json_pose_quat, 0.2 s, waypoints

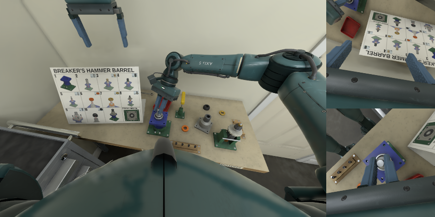R 423 22 160, -38 32 -87, 64 76 0, 15. L 499 185 407, 0 0 -100, 0 100 0, 110. Base. Head 0 50. Camera 106 0 544, 64 0 -77, 0 -100 0
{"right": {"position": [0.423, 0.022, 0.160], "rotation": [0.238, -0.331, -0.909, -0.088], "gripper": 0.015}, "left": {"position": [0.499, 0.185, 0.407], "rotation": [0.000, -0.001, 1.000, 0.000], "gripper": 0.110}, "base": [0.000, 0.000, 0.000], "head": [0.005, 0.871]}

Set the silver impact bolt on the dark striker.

{"right": {"gripper": 0.055}, "head": [0.004, 0.869]}
